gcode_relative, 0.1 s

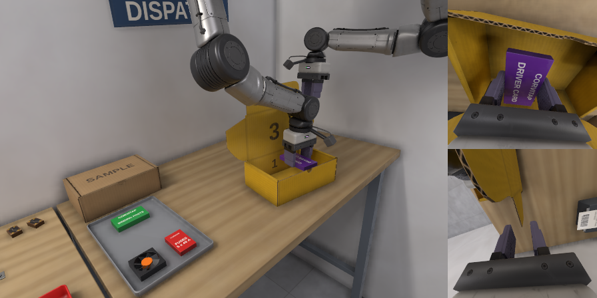R 256 -95 1100, -13 8 -99, 79 61 -6, 30. L 107 -41 926, 4 3 -100, -61 79 0, 57. Base. Camera -725 72 1321, 91 14 -39, 12 -99 -6

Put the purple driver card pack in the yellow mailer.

T2 G91 G1 X1.1 Y0.4 Z-17.6 A0.1 B0.0 C0.4 S55.6
